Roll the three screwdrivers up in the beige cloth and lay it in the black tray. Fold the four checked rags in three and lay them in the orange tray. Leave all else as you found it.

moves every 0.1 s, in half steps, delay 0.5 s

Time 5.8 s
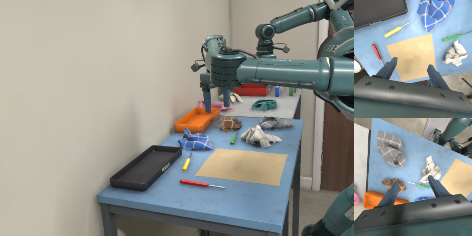C516 R585571597500600500520500402077e658498608 L529577534501600500579499561079e529530460

R449528475500468500500 L457520488500528500500e498504494
R449528475500468500494e440512492 L460520492500528500495e499502496
R453528477498468501500e447520494 L462520492501528502500
R457530478498468501495 L465522492500528500495
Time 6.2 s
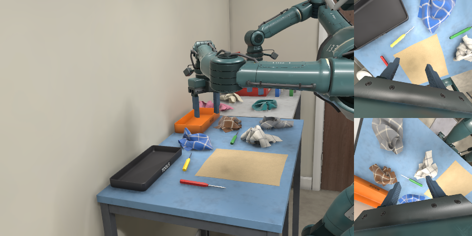C516 R573576591500600501543501410066e642495607 L519581532500600500590500544068e528533458

R461528480500468503500 L465524492500526500500
R465532482501468502495 L471526493500526500495
R469534484500468500500 L475526495501528502500
R473534486500468500494 L478526495501528502495
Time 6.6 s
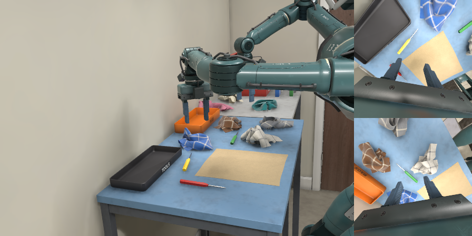C516 R562582585500600500563500423055e628496605 L510585529500600500597500525058e528534457

R480534491498468501500 L483528495500526500500
R487536493498468501497 L487532497500526500497
R492538496500474500500 L492536499498522501500
R496544498501482502500 L496538498498518501500
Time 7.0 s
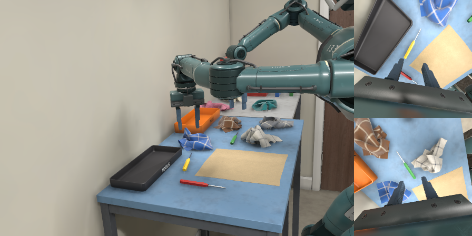C516 R553589581500600500580500440045e618500603 L504591528500600500600500505048e528536457

R499554498501490502500 L499550498500510500500
R502564499500496500500 L500562500
R500558500 L498562501
R501548502 L498550501e505518503
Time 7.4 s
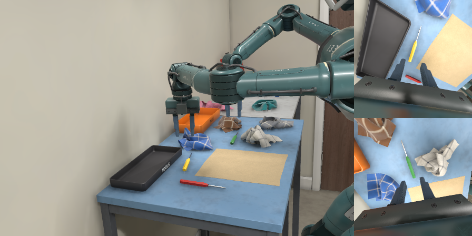C516 R549597579500600499592500460036e611505603 L500597527500600500599500485040e528540457

R503526500 L500528500
hold
hold
L500500500
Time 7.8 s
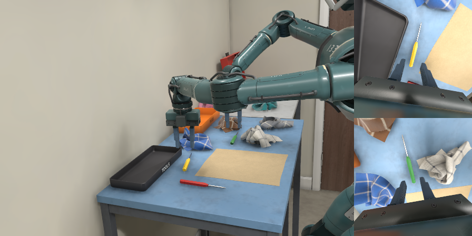C516 R549609579500600500594500467036e607510602 L500608527500600500598500479040e529545458

hold
R500500500
R497486500
R496460501
R496436501
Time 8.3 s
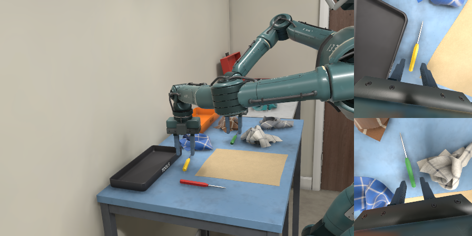C516 R549613579500600500594500466036e605513602 L500614527500600500598500479040e530548459

R497422500
R497424500
R497434503
R498456501
R498480501
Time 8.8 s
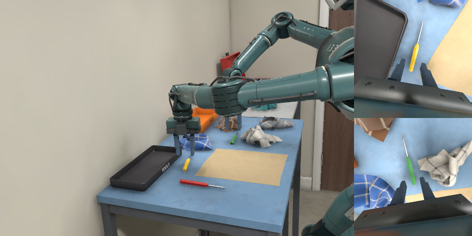C516 R549608579500600500594500466036e606512602 L500614527500600500598500479040e529548459

R500496500
hold
hold
hold
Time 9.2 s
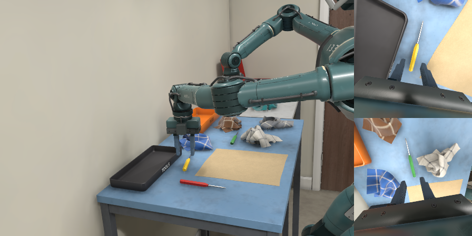C516 R548593579500600500594500466036e611505602 L500614527500600500598500479040e529548459

R501498504
R502494512501502502500
R505488519
R509484526503502503500e522488505
R512480534504504505500e528482503
R516476539504504505500e534480503
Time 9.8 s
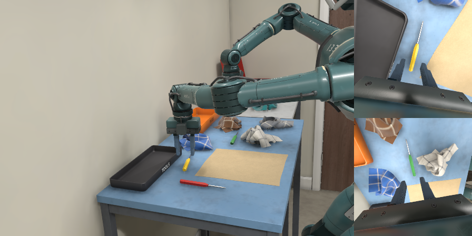C516 R548591579500600500594500466036e612504602 L500614527500600500598500479040e529548459

R520472543504504505500e539480507
R521470548502506506500e545480507
R526468551502508506500e552480507
R532466552503508507500e559482506
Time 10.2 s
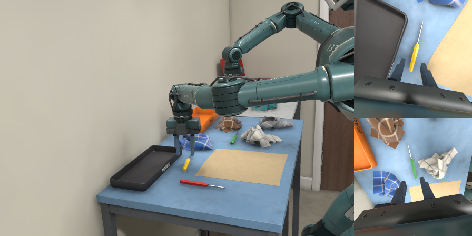C516 R550588584498600502594502465036e615502603 L500614527500600500598500479040e529548459

R536464551502508509500e565484507
R539466548499506508500e570488507
R542470546498506510500e572492506
R543472540496506511500e575498506
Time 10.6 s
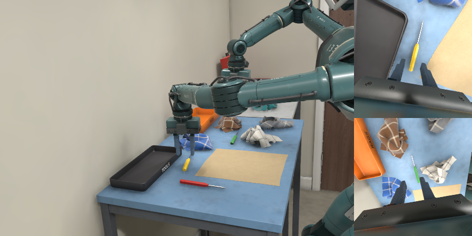C516 R554582593494600504592507461036e623498605 L500614527500600500598500479040e529548459

R543474534494506512500e578504504
R543480527491506515500e578512504
R541486518490504516500e578520504
R536490507489500514500e572528506
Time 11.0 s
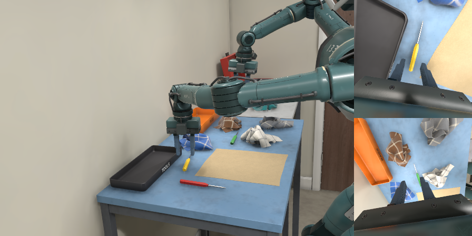C516 R562575604488599504589513456036e637495606 L500614527500600500598500479040e529548458

R530496496487498516500e566538505
R524500488485496517500e561544505
R516502479484492518500e555552507
R511506476481492518500e546560509
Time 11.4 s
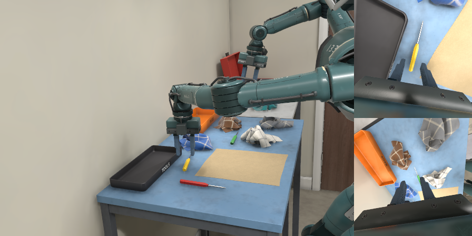C516 R571570611477597500585520452036e654496607 L500614527500600500598500479040e529548459

R508518478480498514500e533568512
R507534487480504504500e520584518
R502548493479508496500e502598522
R494560492480508491500e485600523
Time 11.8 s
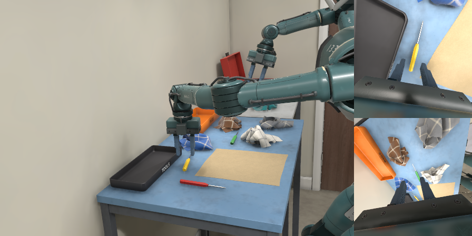C516 R578569610465593490583526451036e669504608 L500614527500600500598500479040e529548459

R483564483483506488500
R473562470486500486500e453588518 Le500502500
R467556462490496485500e440580515
R458548454496492483500e423566513
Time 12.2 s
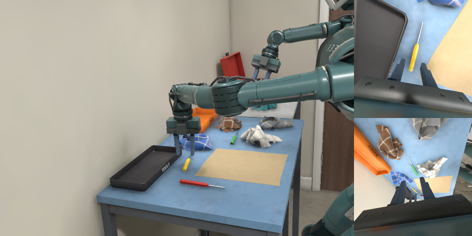C516 R579575606458588476582525448036e677519611 L500613527500600500598500479040e529548459

R458544452500490482500e419552509
R455534451505488483500e417536506
R457526453509486485500e413528501
R459518459514486486500e416514498
